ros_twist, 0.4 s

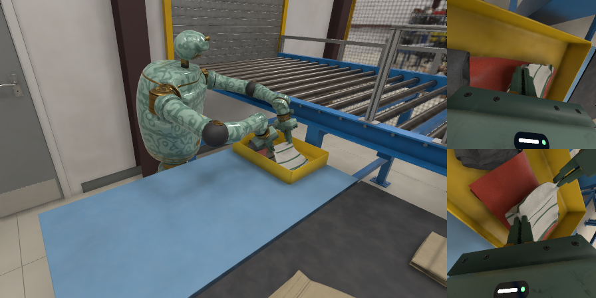R 548 -35 89, 35 47 -81, 76 36 54, 3. L 630 80 92, 32 -3 -95, 75 -60 28, 3. Base. Camera 569 -1161 655, -20 86 -46, 97 24 3

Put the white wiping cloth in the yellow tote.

right_twist: {linear: {x: -0.069, y: 0.059, z: -0.067}, angular: {x: -0.47, y: 0.01, z: 0.45}}
right_gripper: {position: 0.000}
left_twist: {linear: {x: -0.060, y: 0.051, z: -0.068}, angular: {x: 0.21, y: 0.25, z: 0.03}}
left_gripper: {position: 0.000}
cmd_vel: {linear: {x: 0.000, y: 0.000}, angular: {z: 0.000}}
